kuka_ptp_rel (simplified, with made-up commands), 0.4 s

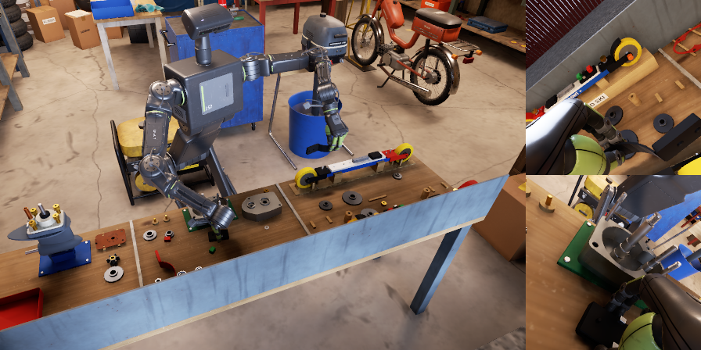R joints 59 38 -73 61 99 -100 -130, 440 -270 16, 0 0 -100, -88 48 0, 41, tips 15 17 125, 24 74 126, 7 73 126, -10 40 66, -21 39 60. L joints 100 64 -102 109 72 -53 37, 520 262 223, 0 -1 -100, -97 26 0, 0, tips 15 -42 124, 24 -53 126, 6 -54 125, -10 -43 56, -22 -41 51. Torso joints 440. Base. Camera 1255 -774 1089, -57 52 -64, 66 75 1

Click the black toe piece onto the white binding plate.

R: PTP_REL {A1 -0.06, A2 0.00, A3 -0.01, A4 -0.11, A5 -0.04, A6 0.04, A7 -0.13}
R: GRIP(23.6)
R: SET_thumb({thumb_x 1.3, thumb_y 14.2, thumb_z -3.8})
R: SET_index({index_x -0.7, index_y -5.4, index_z -2.2})
R: SET_middle({middle_x -0.9, middle_y -4.5, middle_z -2.5})
R: SET_ring({ring_x 0.0, ring_y 0.5, ring_z -2.4})
R: SET_little({little_x 0.3, little_y 0.5, little_z -2.6})
